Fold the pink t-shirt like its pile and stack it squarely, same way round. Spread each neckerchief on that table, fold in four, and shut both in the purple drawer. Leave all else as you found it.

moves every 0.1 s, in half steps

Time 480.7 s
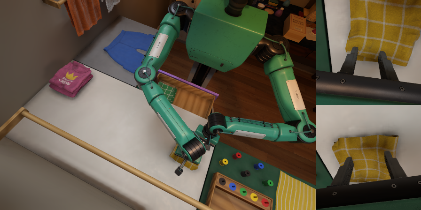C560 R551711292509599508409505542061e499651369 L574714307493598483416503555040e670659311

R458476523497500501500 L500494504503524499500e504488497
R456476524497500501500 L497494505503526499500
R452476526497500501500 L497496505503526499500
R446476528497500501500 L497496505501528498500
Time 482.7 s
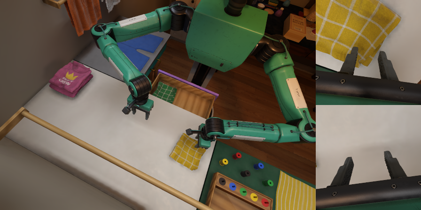C560 R494690339501599490409505542061e446642424 L572714311496600499520501598040e666653309

R474492536 L498504504500530496500
R479492534499500502500 L498504504499528497500
R483494532 L500504504499528497500
R486494526 L501504503499524497500
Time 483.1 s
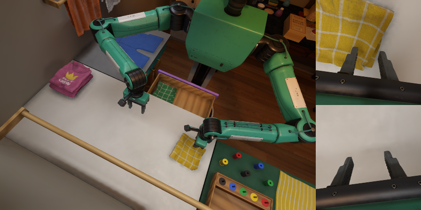C560 R489689345500599489409505542061e443641432 L571715312498600500539501592040e664652309

R492496516 L501500503501514498500
R499498506500500500500 L501498503500504500500
hold
L502500501
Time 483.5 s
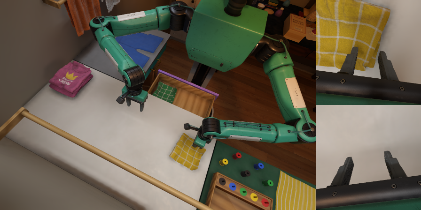C560 R488688348500599489409505542061e442641435 L571716312499600500547500588040e663652308

hold
hold
R503498499 L503498499
L504500500
hold
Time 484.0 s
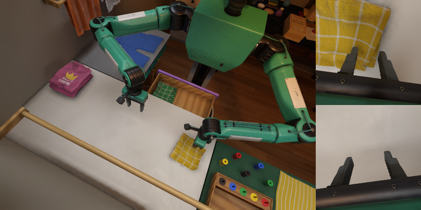C560 R488689348500599489409505542061e442641434 L571716312499600500547500588040e664652308

R504498502
hold
hold
L502506501497504501504
L503514499495510502500
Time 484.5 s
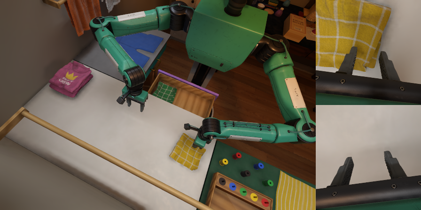C560 R488688348500599489409505542061e442641434 L571717312499600499548501588044e664652309

L504518500494510503500
L503518499495506504500
L503516499497504501500
L501514498
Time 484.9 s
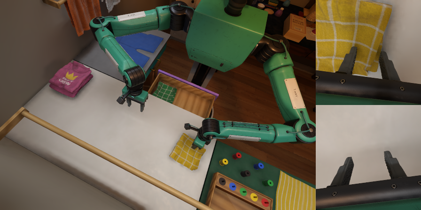C560 R488688348500599489409505542061e442641434 L572721311498600496553505585044e665654309

L500514500
L502512501
hold
hold
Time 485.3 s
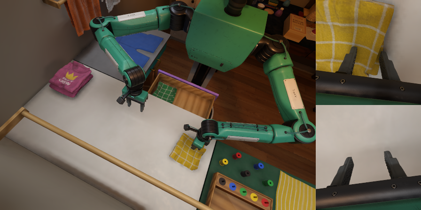C560 R488689348500599489409505542061e442641434 L572723311498600496553505585044e664655309

hold
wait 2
L500502500
L500504500
L501506503
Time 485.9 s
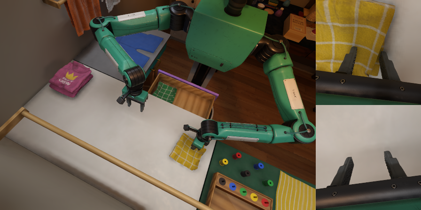C560 R488689348500599489409505542061e442641434 L572724311498600496553505585044e664655309

L502506501
hold
hold
hold
L500496500502500501500
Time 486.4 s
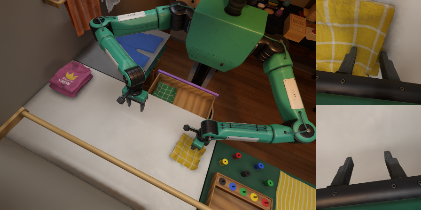C560 R488689348500599489409505542061e442641434 L572724311498600496553504585044e664655309

L500494500
R502498501 L499494497
L499498497
L501502498
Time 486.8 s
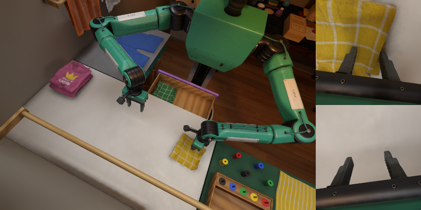C560 R488689348500599489409505542061e442641434 L571723310498600497553504585044e664655309

L502508501
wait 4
L502506501
L502504501500500500500
hold
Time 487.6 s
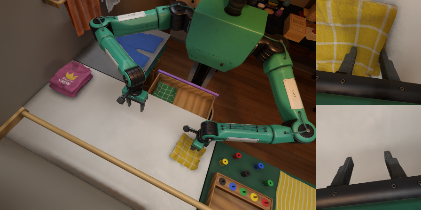C560 R488689348500599489409505542061e442641434 L571724310498600497553503585044e664655309

hold
L502506501
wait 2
L500506500500500500490
L499504497
L500504496499500502495
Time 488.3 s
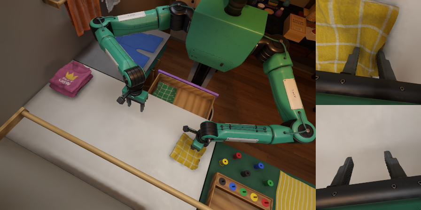C560 R488689348500599489409505542061e442641434 L571724310498600498553503585034e663656309

hold
hold
hold
hold
L501504498500500500490
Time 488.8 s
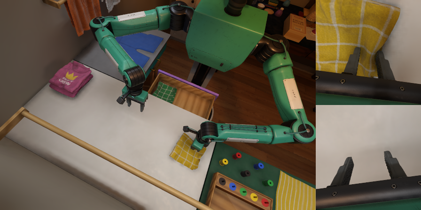C560 R488689348500599489409505542061e442641434 L571724309498600497553503585031e663656309

L500504496500500500490
L499504497
hold
hold
hold
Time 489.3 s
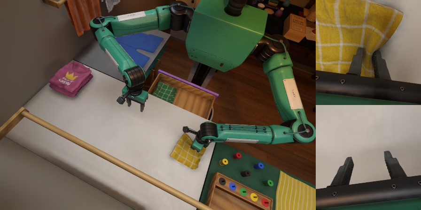C560 R488689348500599489409505542061e442641434 L570724309498600497553503585021e663656309

L501504498500500500490
L500506496500500500490
L499506497
L501506498500500500503
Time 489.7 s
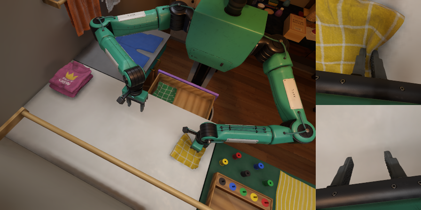C560 R488688348500599489409505542061e442641434 L570724308498600497553503585012e663656309

hold
hold
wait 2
L501504498500498500493
L499504497500498500493
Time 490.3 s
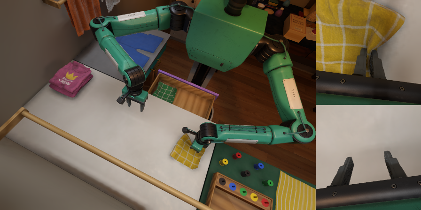C560 R488689348500599489409505542061e442641434 L570724308498600497553503585006e662656309

L499506497500500500500
hold
L503504499
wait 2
L501494498
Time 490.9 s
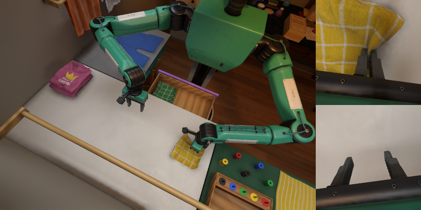C560 R488689348500599489409505542061e442641434 L569724308498600498553503585006e662656309

L502490496
L500484496500500500495
L501478498
L501474498
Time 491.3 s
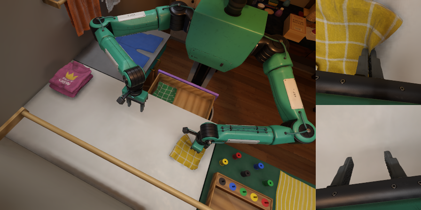C560 R488689348500599489409505542061e442641434 L569720307498600498553503585004e662654309

L499474497
L499476497
L499476497
L501478498
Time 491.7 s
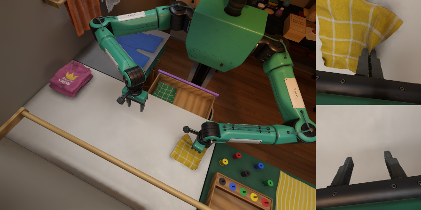C560 R488689348500599489409505542061e442641434 L569715306498600498553503585004e662652308

L500482500
L500488500
hold
hold
hold
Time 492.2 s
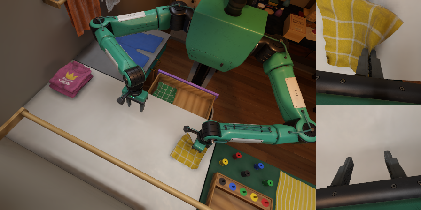C560 R488689348500599489409505542061e442641434 L569713306498600498553503585004e662651308

L500494500
L501486498
L500482496
L500482496500498500500
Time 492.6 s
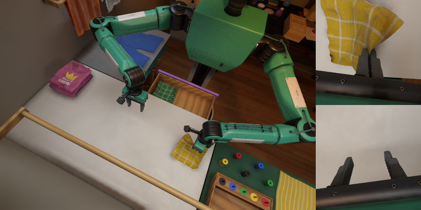C560 R488689348500599489409505542061e442641434 L568711305498600498553503585004e662650308

L499482497
L498482499501498498500
L498480499501496498500
L501480498500496500500
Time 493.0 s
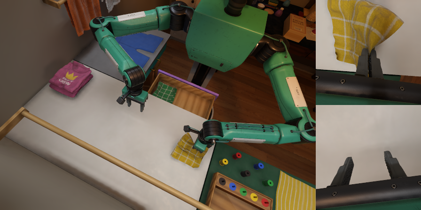C560 R488689348500599489409505542061e442641434 L568707304499600498551502586004e661648308

L501480498500496500500
L500478500500494500500
L500478500500494500500
L500478500500494500500
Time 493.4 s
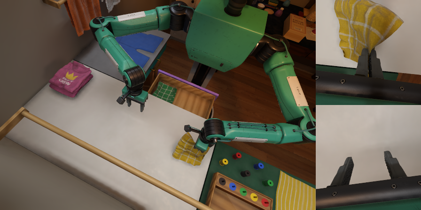C560 R488689348500599489409505542061e442641434 L568703304499600498547502588004e661646307

L500478500500492500500
L501478503500492500500
L501478503500492500500e496488498
L499478502500490500500e495484497
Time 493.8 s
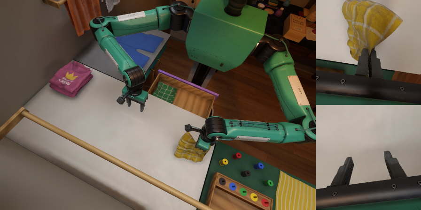C560 R488689348500599489409505542061e442641434 L567698304499600498541502591004e661644307

L501478503500488500500
L502478505500486500500
L502476508502482501500
L503474511502478501500
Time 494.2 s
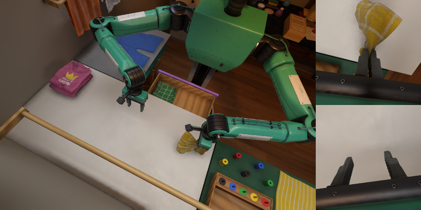C560 R488689348500599489409505542061e442641434 L567694305499600498532502595004e660642307

L502476513502474501500
L503476515501470503500
L504476518501468503500
L504478518502468501500
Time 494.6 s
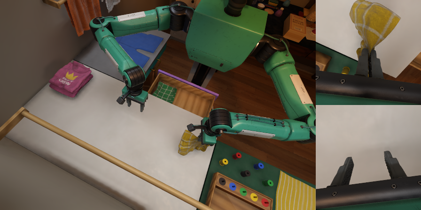C560 R488689348500599489409505542061e442641434 L567689308497600499511502599004e661641306

L504480518502466501500
L503482520502466501500
L505486521501468503500
L504490518501470503500
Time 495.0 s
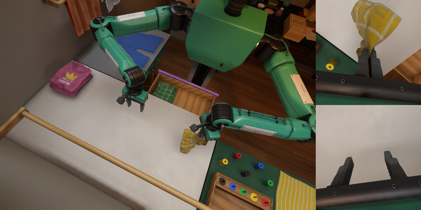C560 R488689348500599489409505542061e442641434 L568685312497600499486501599004e662640306

L505494516500472500500
L505494516500472500500
L504496518499472502500
L506496519499472502500e500494500
